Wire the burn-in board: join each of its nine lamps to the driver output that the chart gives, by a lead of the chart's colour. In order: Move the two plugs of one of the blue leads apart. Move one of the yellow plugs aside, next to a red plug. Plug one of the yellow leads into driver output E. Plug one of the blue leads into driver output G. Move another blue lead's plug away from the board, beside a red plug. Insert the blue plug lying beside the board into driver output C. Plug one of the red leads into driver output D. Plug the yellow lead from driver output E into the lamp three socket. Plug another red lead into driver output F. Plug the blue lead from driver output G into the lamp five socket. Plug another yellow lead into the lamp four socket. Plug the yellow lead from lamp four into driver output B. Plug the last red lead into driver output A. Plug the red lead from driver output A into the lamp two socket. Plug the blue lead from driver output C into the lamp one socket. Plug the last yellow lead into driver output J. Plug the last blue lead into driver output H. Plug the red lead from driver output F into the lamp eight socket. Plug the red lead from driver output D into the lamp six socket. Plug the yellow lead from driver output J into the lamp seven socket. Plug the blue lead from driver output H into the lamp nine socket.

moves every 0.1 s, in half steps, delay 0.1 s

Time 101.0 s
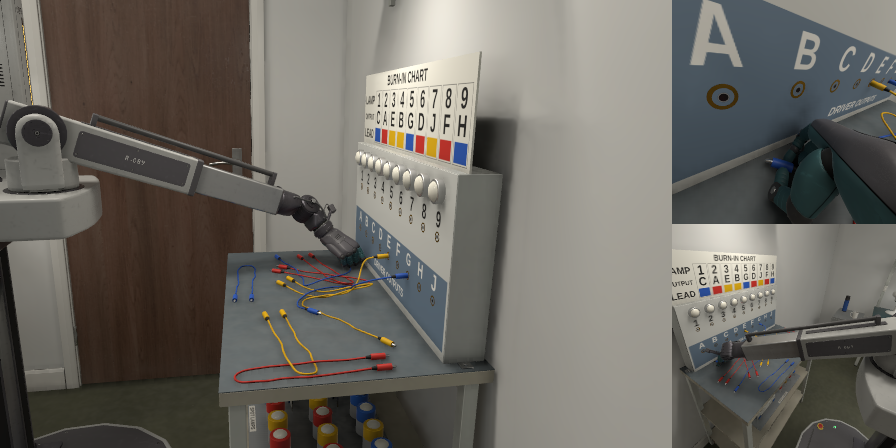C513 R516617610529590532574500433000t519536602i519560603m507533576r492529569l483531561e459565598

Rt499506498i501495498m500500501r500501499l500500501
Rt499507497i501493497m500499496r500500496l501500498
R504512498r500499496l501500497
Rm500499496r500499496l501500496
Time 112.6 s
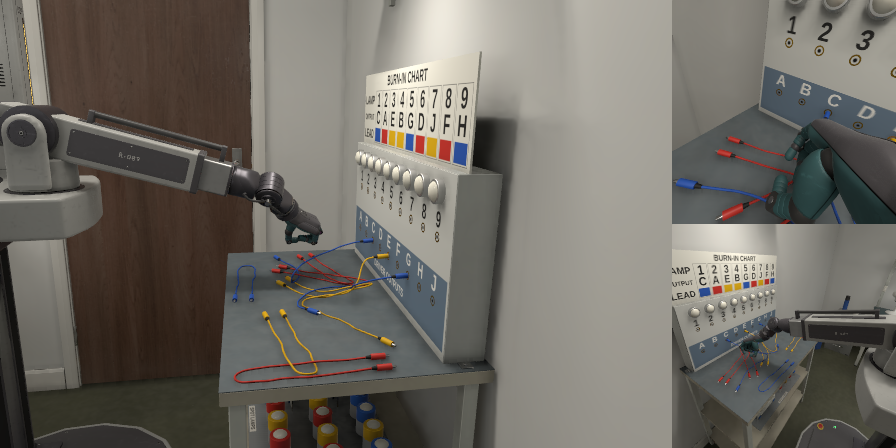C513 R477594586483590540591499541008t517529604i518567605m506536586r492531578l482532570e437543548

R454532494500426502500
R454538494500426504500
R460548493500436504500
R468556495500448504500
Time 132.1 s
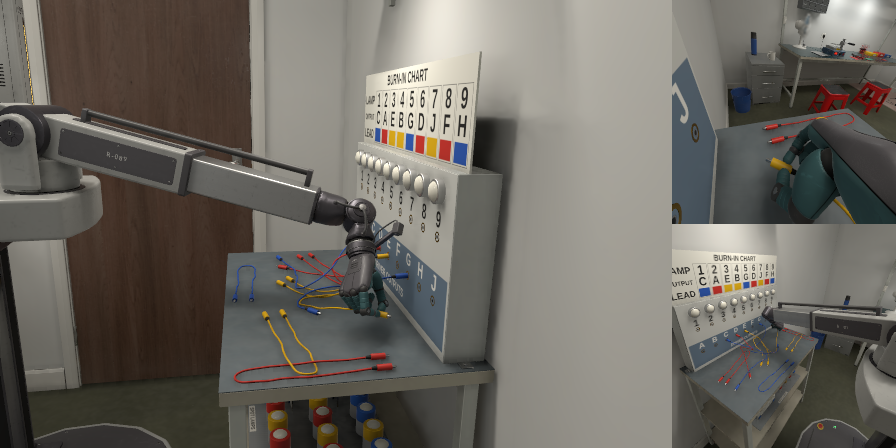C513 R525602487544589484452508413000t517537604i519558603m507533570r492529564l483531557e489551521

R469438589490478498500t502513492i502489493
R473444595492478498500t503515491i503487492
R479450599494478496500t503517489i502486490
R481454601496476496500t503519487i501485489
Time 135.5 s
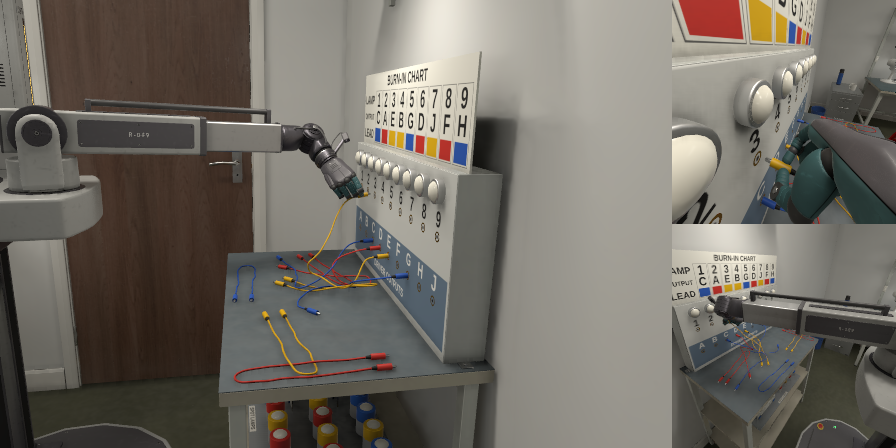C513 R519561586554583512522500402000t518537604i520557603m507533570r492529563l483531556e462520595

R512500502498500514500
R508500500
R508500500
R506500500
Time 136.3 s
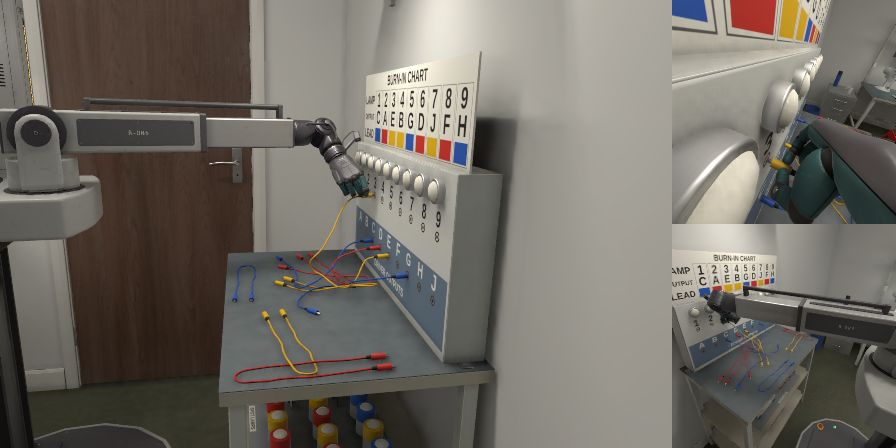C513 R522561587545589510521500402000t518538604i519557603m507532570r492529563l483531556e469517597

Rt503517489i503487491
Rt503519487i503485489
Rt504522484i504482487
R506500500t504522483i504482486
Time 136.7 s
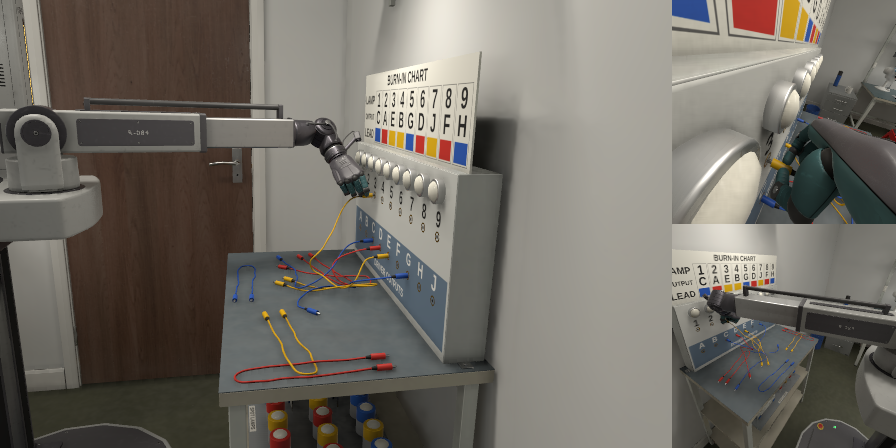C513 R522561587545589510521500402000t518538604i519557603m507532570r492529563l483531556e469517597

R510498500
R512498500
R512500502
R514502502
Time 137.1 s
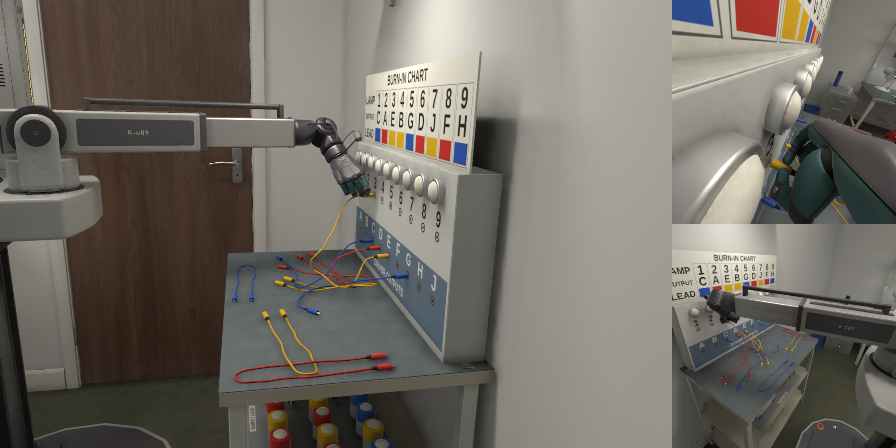C513 R523560587545589510521500402000t518538605i519557603m507532570r492529563l483531556e470517597

R516502501
R516502501
R516502501
R514502500
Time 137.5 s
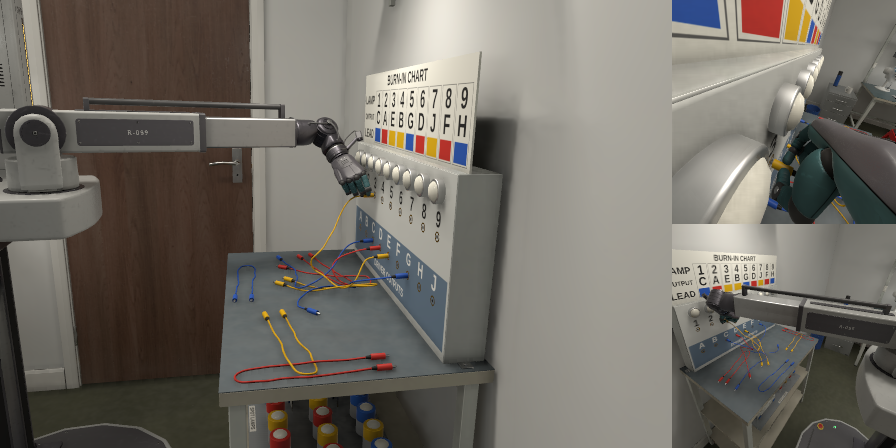C513 R524560588545589510521500402000t517538604i519557603m507532570r492529563l483531556e471517597

R510502500
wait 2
R506502500t503512492i502490493
R502502498t499500500i500500501r500499500
Rt500499500i500501500r500500501
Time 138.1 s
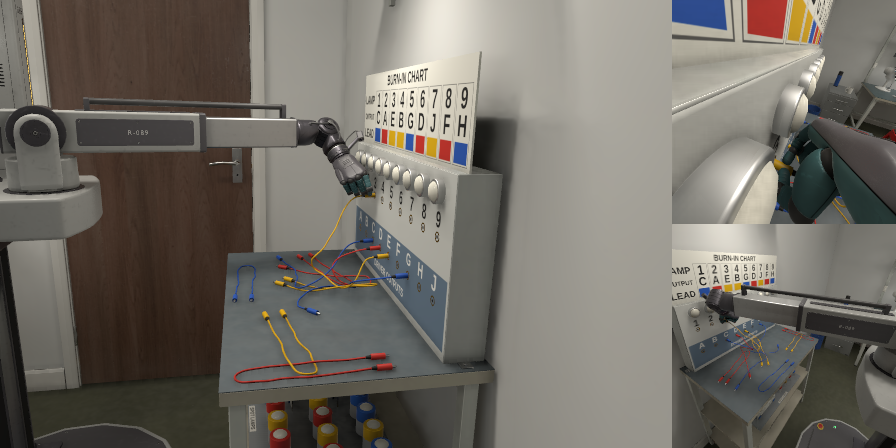C513 R524560588545589510521500402000t517538604i519557603m507532570r492529563l483531556e471517597

Rt500499500r500500499
Rt500499500i499501500r500500499
Rt500498500i499501500r500500499
Rt500494500i499505501m500500501r500500501l500500501
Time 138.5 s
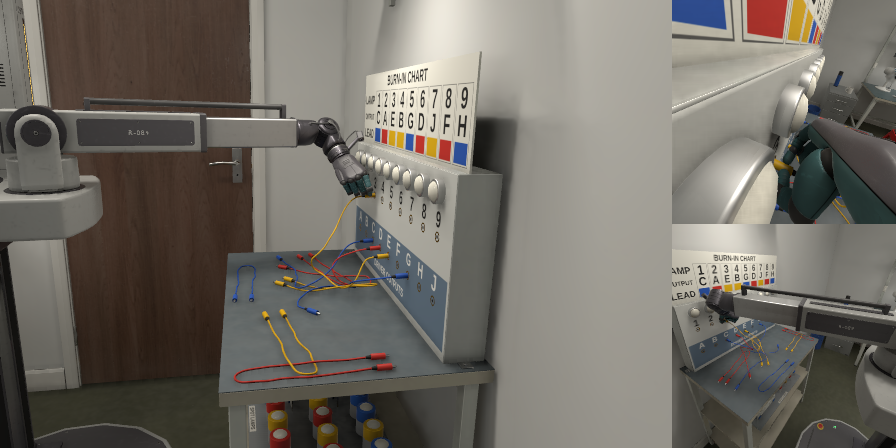C513 R525560588545589510521500402000t517536604i519558603m507532570r492528564l483531556e471517597

Rt500491501i499510502m500500503r500500504l500500502
Rt501494501i499509502m500502511r499502509l499500507
Rt501498500i500504501m500501507r499501507l500501510
R500500498t501500499m499503509r499502508l500501510
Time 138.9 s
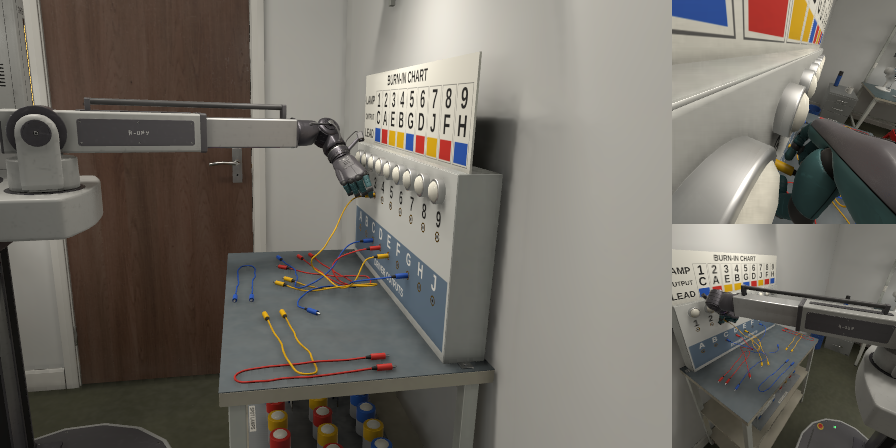C513 R525561588545589510521500402007t517528605i518568605m507533576r492529570l482531561e471517597

R488488494i500499500m499503508r500501503l500500505
R474474489r500501503l500500504
R451474480502498498500m500501505r500501502l500501502
R431484470504498496500i500499500m500500502l500501502
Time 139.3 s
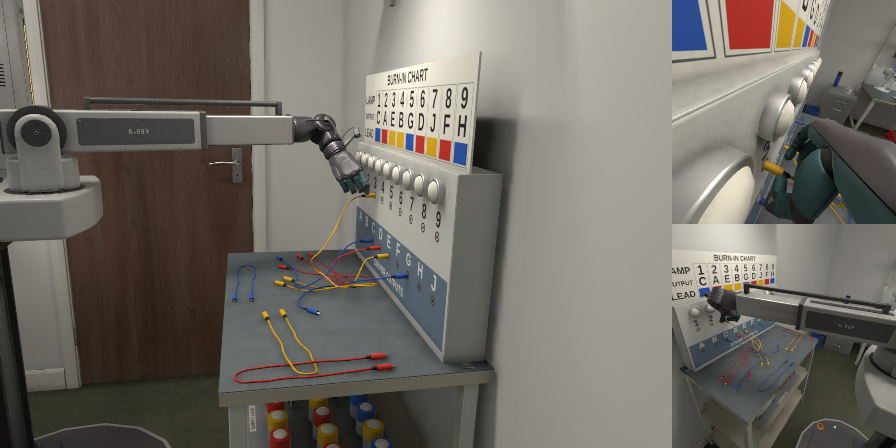C513 R521557586545589510522500402008t518529604i518567605m506536585r492531576l482531568e468515596

R413500459506496496500m500500501l500501502
R406514449508494496500
R414528435506496496500
R431536420504498496500
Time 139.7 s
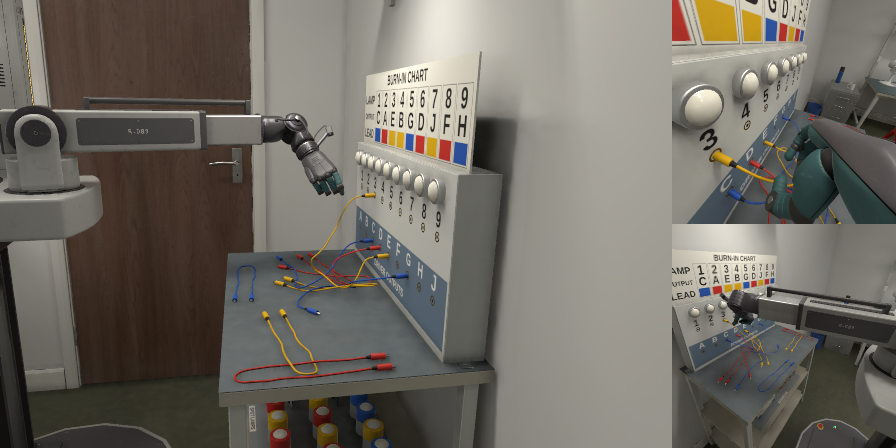C513 R502558577548586516525504403008t518529604i518566605m506536586r492531578l482532570e449514586

R457540407502498500500
R479542399
R499542396498500502500
R513540396496500502500
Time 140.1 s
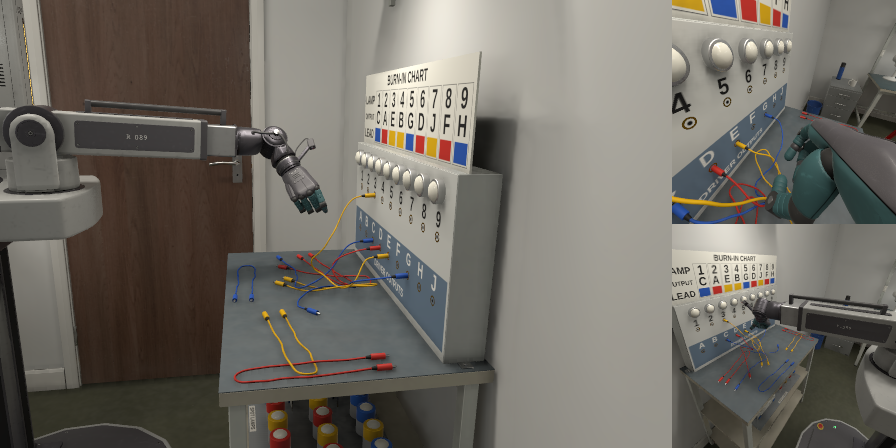C513 R494566558549585518527505404008t518529604i518566605m506536586r492531578l482532570e436521568

R523540393496502502500
R527540393496502502500
R527538395496502504500
R529538397496502504500
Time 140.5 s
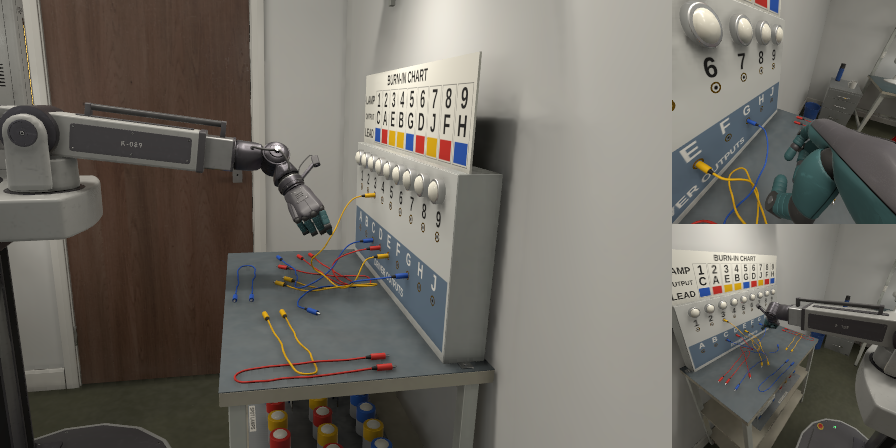C513 R498575535547587516526504404008t518529604i518566605m506536586r492531578l482532570e439528550

R533538397496504502500
R535538397496504502500
R537540397496502502500
R537538397496502502500
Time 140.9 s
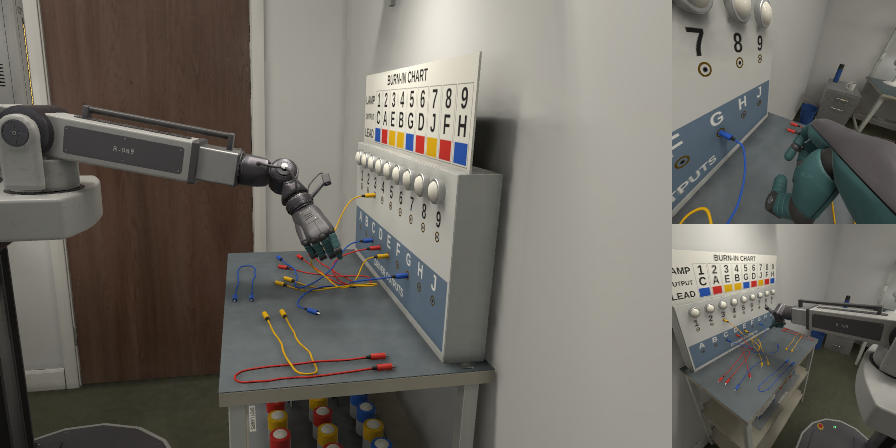C513 R504583514546588514525502403008t518529604i518566605m506536586r492531578l482532570e446534534

R537538397496504502500
R537540399496504502500
R539540399
R539542399498502502500
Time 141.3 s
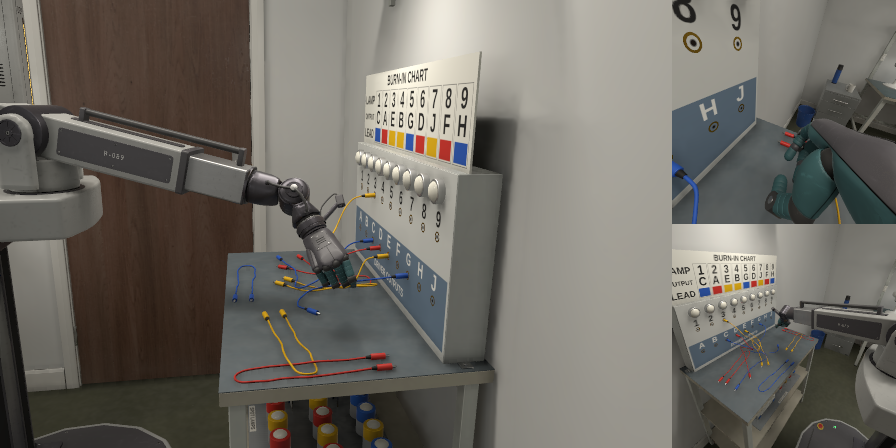C513 R512591492544589512523501403008t518529604i518566605m506536586r492531578l482532570e455542517

R539544401496502502500
R537546407496504502500
R531552421
R526556435498502502500
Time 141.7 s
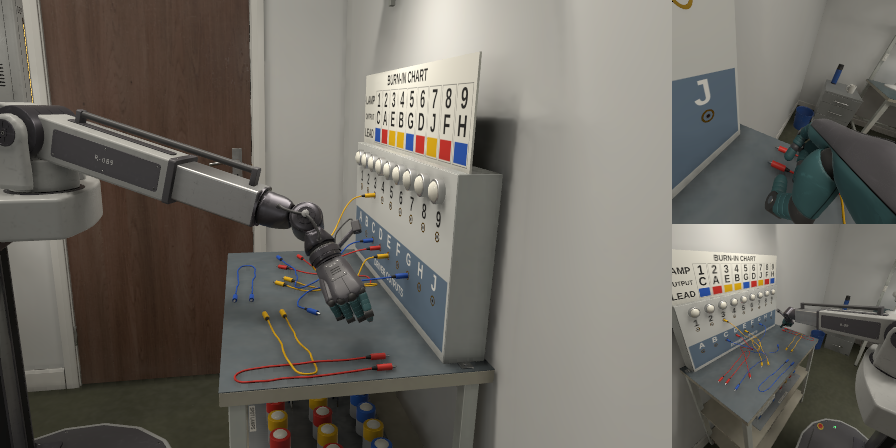C513 R519601472543590510522500402008t518529604i518566605m506536586r492531578l482532570e464550500

R519552457
R511546478
R504528492
R502510498
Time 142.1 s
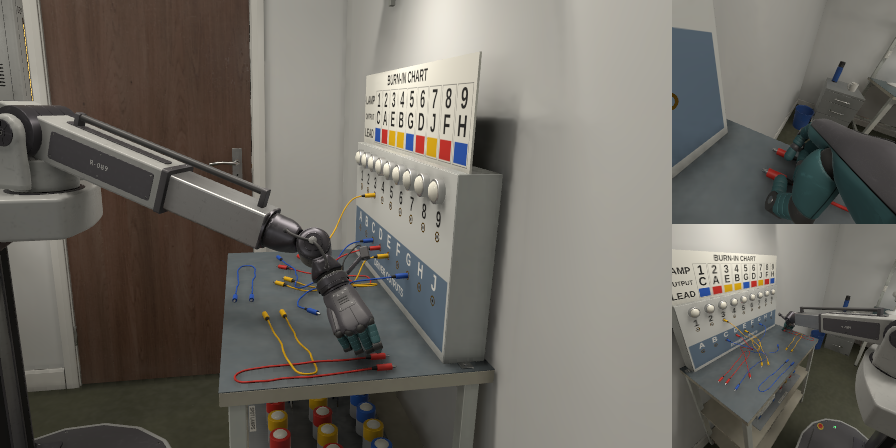C513 R522611463543590509521500402008t518529604i518566605m506536586r492531578l482532570e468559492

hold
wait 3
R502500504
hold
hold
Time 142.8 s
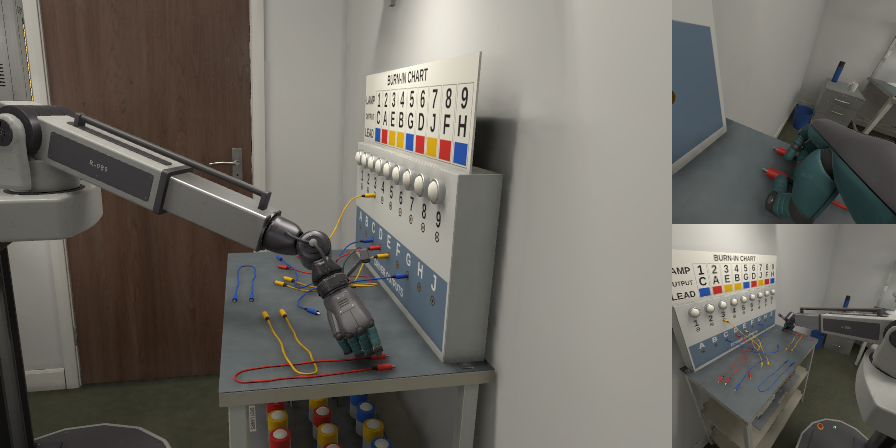C513 R522612464543590509521499402008t518529604i518566605m506536586r492531578l482532570e469560492

hold
R500506500
R498518502502500500500
R498526502t500501500i500499500
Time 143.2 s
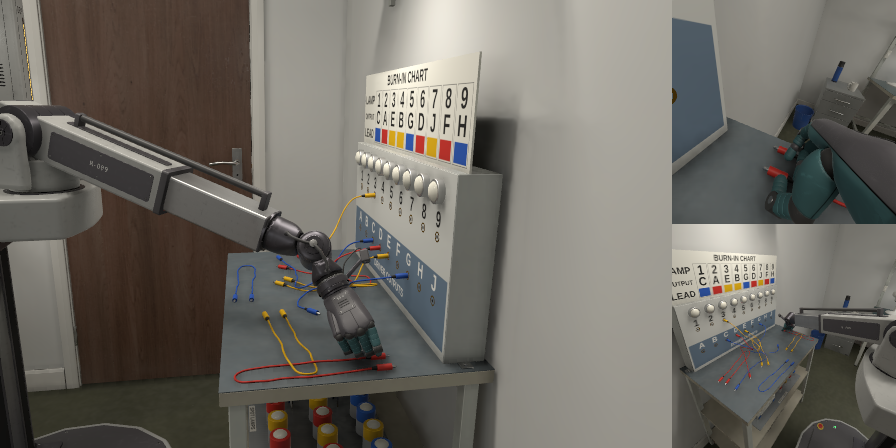C513 R522613464543590509521500402008t518529604i518566605m506536586r492531578l482532570e469561492

R500528500t500503499i500496499m500500499r500499498l501500500
R500526500t500502500i500498500m500500501r499500500l500500501
R500520500t500502499i500498499m500500501r500500499
R500520502t500508497i501492497m500499498r500499497l501500499
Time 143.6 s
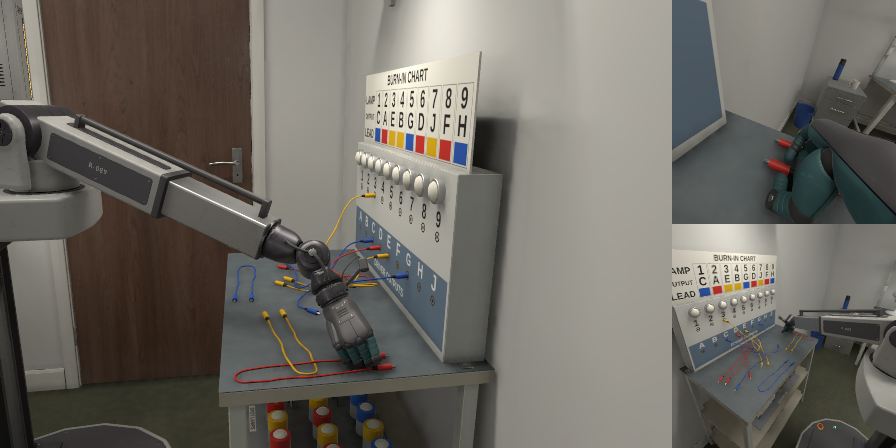C513 R522617464543590509521500402005t518530603i519564604m506536587r491531578l482532570e469565491

R500516502t500514494i502486493m500498496r500499496l502499496
Rt501518493i503483491m500498496r500499496
Rt500514496i502490495m500498496r500499496l502499496
Rt499510498i501494498m500498496r500499496l502500496
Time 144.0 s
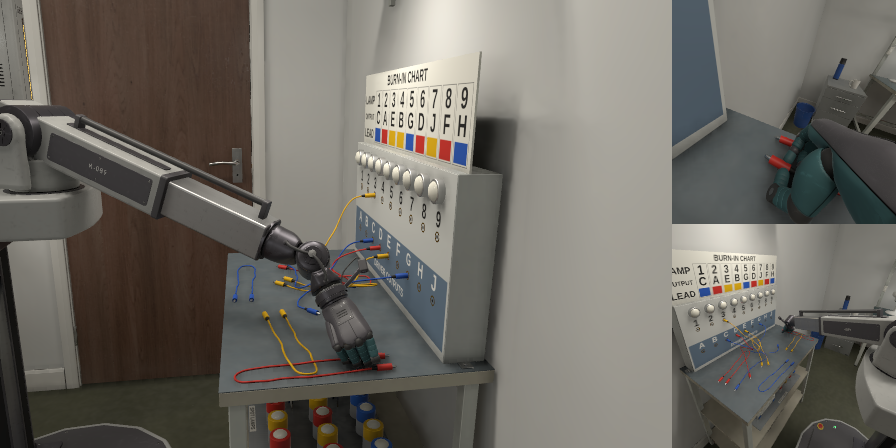C513 R521618464543590510521500402000t520535601i520557600m506534583r491530575l483531566e468565492

R504512498t498505499i500499501m500499496r500499496l501500496
Rt497500501i499503503m500499496r500499496l501499496
Rt497497501i499503502m500499496r500499496l500500497
R504514496m500500498r500500497l500501500
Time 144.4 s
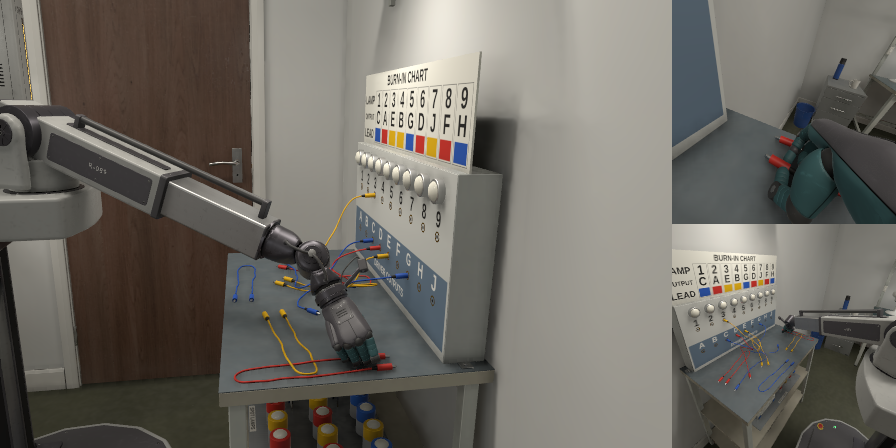C513 R521617464543590510521500402000t520537602i519558602m506533578r492529570l484530561e468565492

Rt498498502m500501501r500501500l500501504
Ri499503503m500502504r500501503l500501506
Rm500502505r500501504l500501506
Rm500502505r500501503l500501505
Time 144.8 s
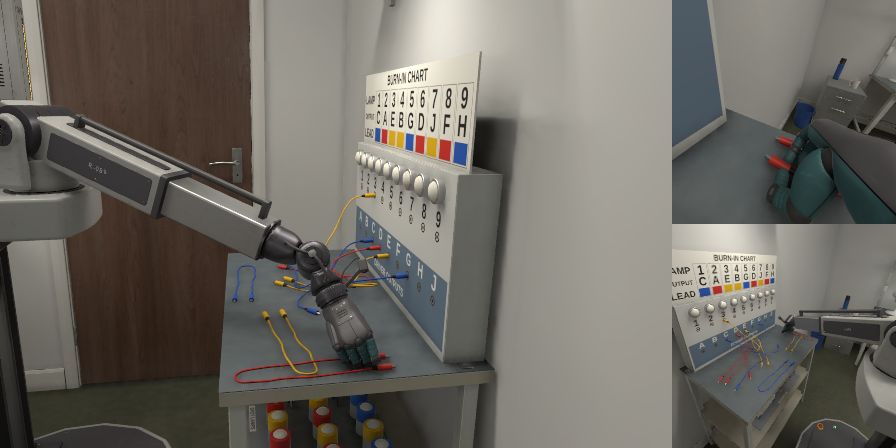C513 R522617464543590510521500402000t520535601i519558602m507534579r492530572l483531564e469565492

Rt498500502i500502502
Rt498503501i500499501m500500501r500500499l500500501
R502514498t498506499i500496499m500499496r500499496l501500497
hold
Rt498507498i501494498m500499496r500499496l501500496
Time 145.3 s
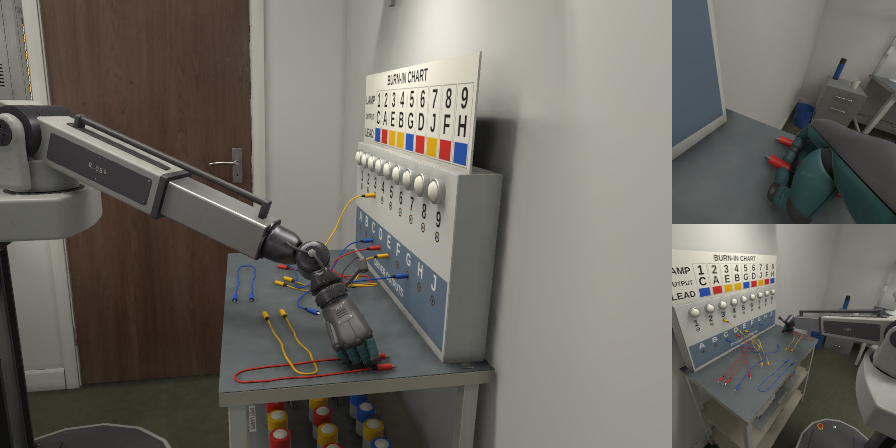C513 R522617464543590510521500402000t520536602i519558602m507534582r492530574l483531566e469565492

Rm500499496r500499496l501500496
Rm500499496r500499496
Rm500499496r500499496l501500496
Rt499506498m500499496r500499496
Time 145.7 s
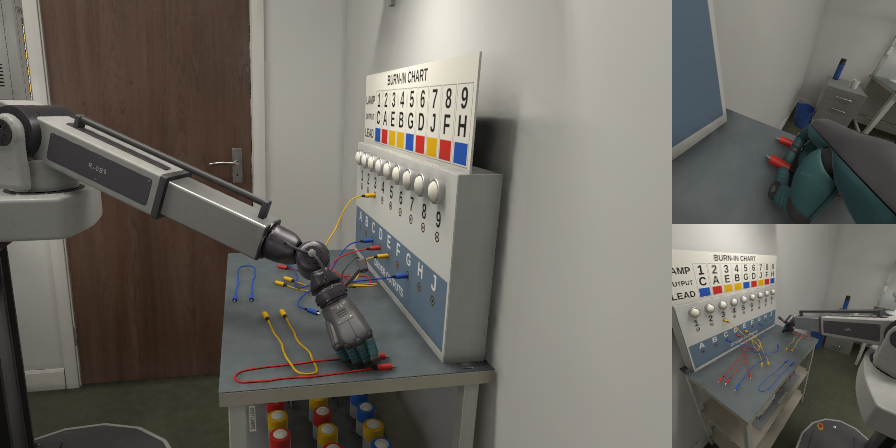C513 R521617464543590509521500402000t520537602i519558602m507533576r492529569l483531561e469565492

R502502498t499508497i502492497m500499496r500500496l500500498
R502498498i502492496m500500496
R504492498t499509496r500500497
R502480498t500509495i500492495
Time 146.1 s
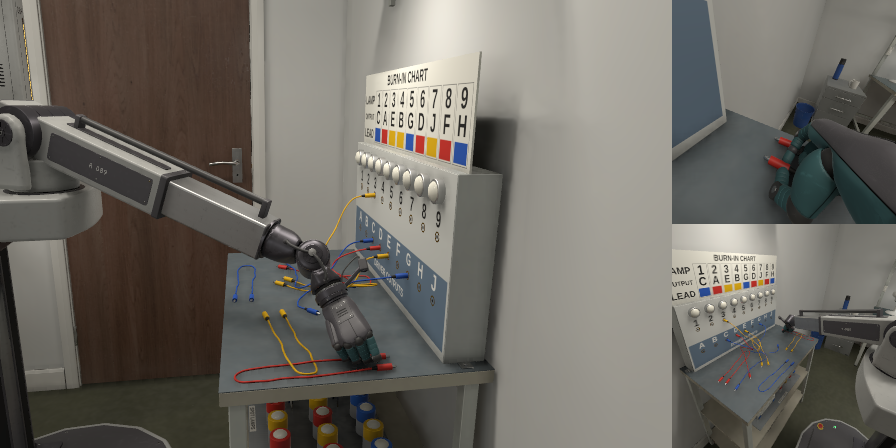C513 R522617464543590509521500402000t519537603i520558603m507532572r492529565l483531557e468565492

R500476500t501508496i500493497m500500499l501500500
R500484502t501505498i500496499
hold
Rt501505497
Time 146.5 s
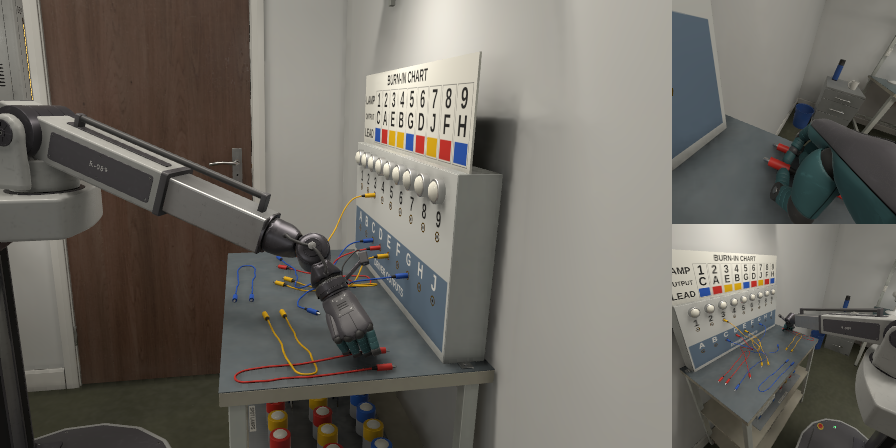C513 R522613464543590510521500402000t518537604i519558603m507533570r493528564l483531557e468561492

hold
R500492504t501507496i501494496m500500501r499501499
R500474512500500498500t501509495i501492495
R499456528
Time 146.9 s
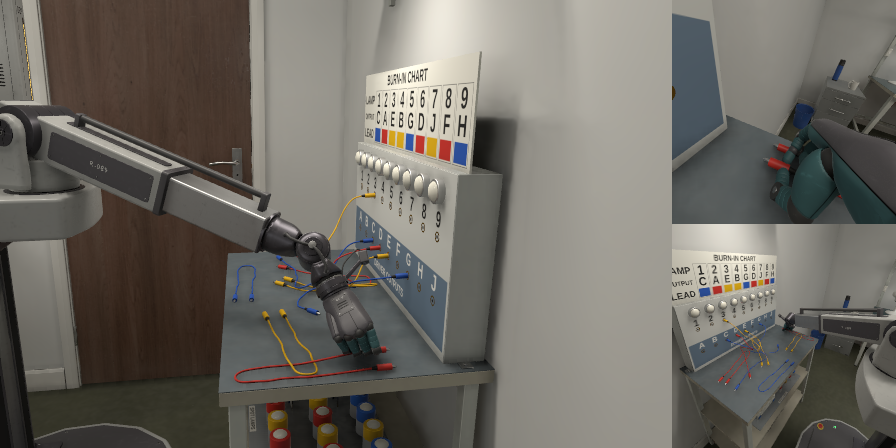C513 R522613464543590510521500402000t518537604i519558604m507533570r492528564l483531557e468561492

R496448552500500496500t502510495
R494446576500500494500m500500499
R493448594502500494500t502510494i502491495
R493450604502500494500t502512493i502489494
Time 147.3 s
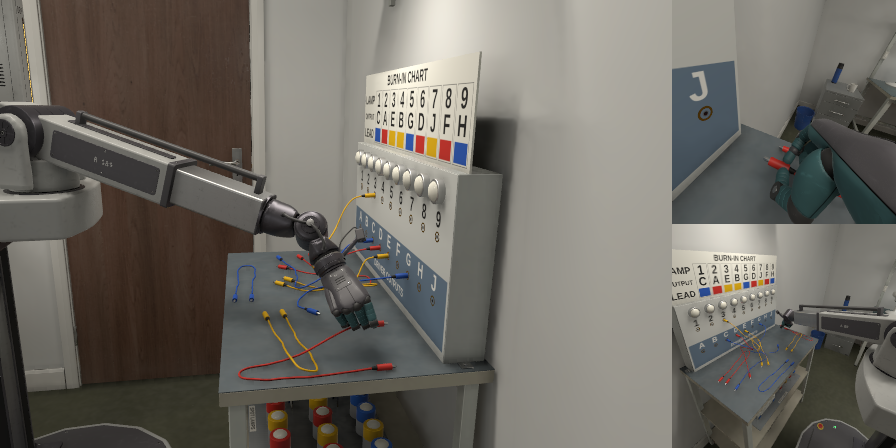C513 R521602475546589509521499402000t518538604i519558603m507533570r492529564l483531557e465552501

R498452610502500494500t502514491i503488492r500500498
R500458612502500496500t502516490i502486491
R502462612502500496500t503518488i503485490
R506470614502500496500t503520486i504484489
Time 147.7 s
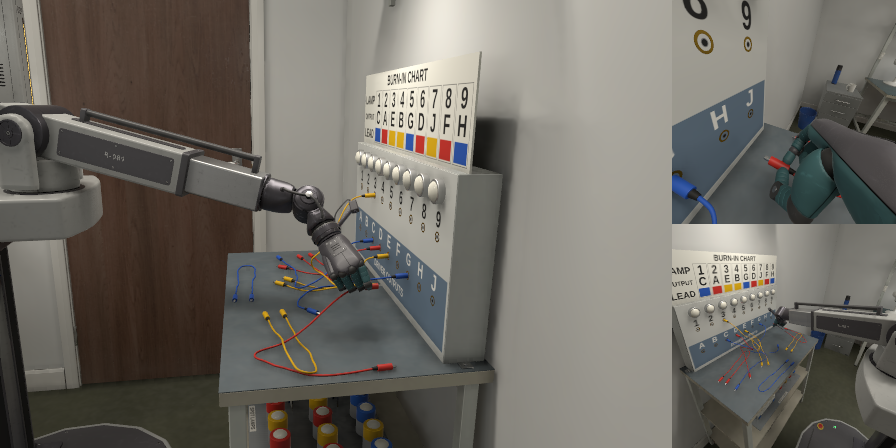C513 R520592497549587510521499402000t519538604i519557603m507532570r492529564l483531557e462544520

R508486616502498494500
R516506608502498492500
R525526589502498494500t502519486i503486490
R534532565504500496500t502517488i503487492
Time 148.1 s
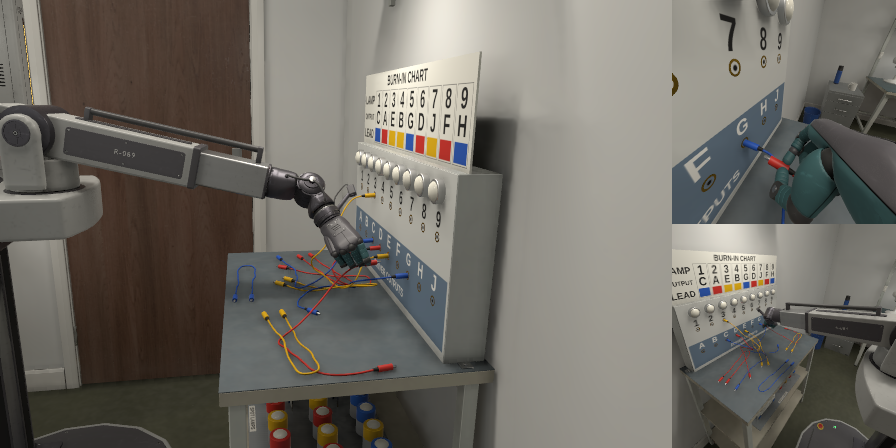C513 R521588521553584510521499402000t519538604i519557603m507532570r492529564l483531557e462543540

R541524539504500496500t502515489i502489493
R537510519t502514490i502491494
R520502507t502510493i501494497
hold
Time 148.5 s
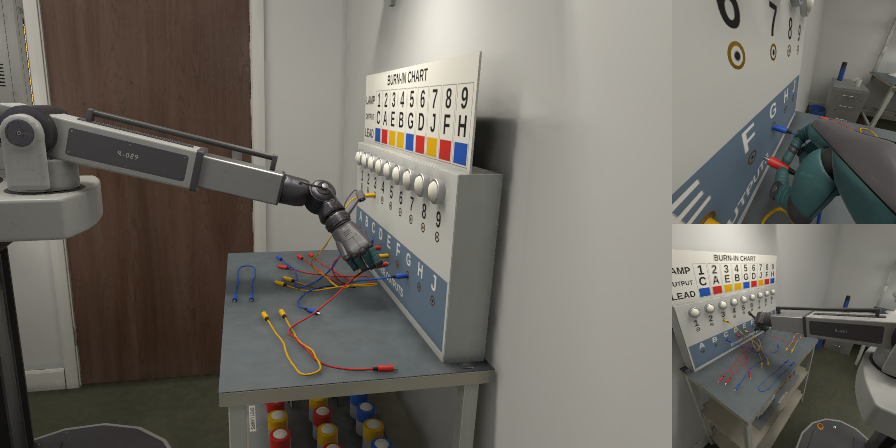C513 R529593531555582512521500402000t519538604i521557603m507532570r492529564l483531557e468548548

hold
R502500498
hold
hold
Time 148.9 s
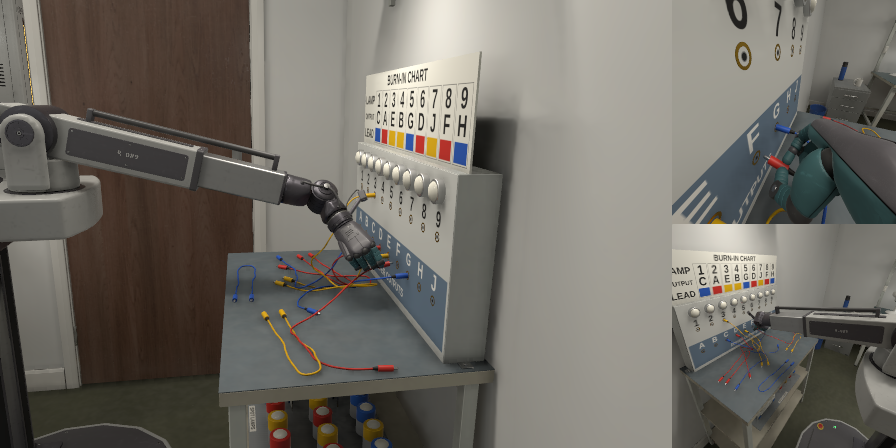C513 R529593531555582512521500402000t520538604i520557603m507532570r492529564l483531557e469548548

R502500498
hold
hold
hold
R502500500498498508500
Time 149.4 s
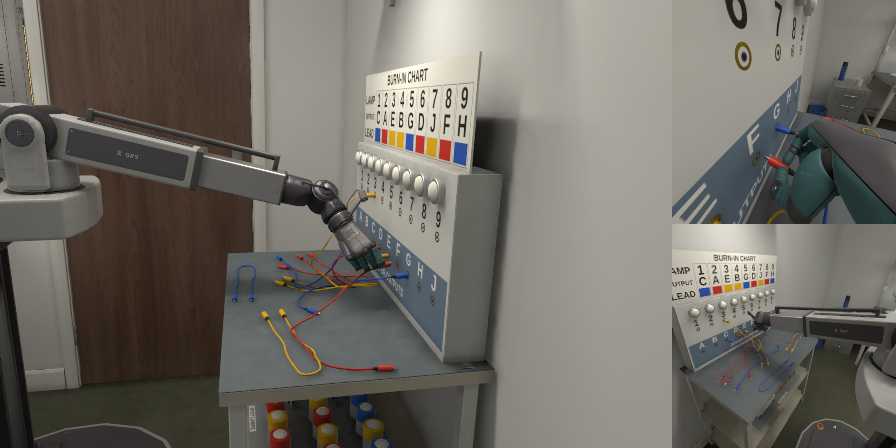C513 R530593531555582512521500402000t520538604i520557603m507532570r492529564l483531557e469548548

R504500500497496518500t501511492
R506500500495494520500
R506502502495494520500
R506500502495496520500
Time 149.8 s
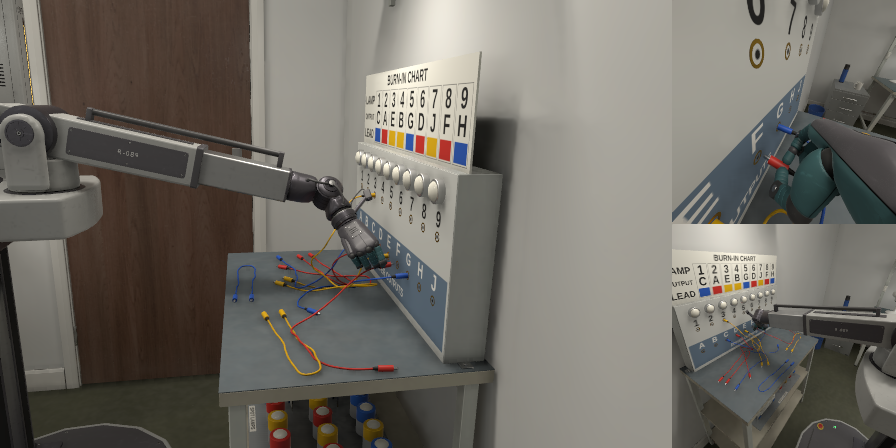C513 R530593531547587511523500403000t519538604i520557603m507532570r492529564l483531557e473545548

R506500502495496520500
R508500502
R508500502
R506500500500500502500
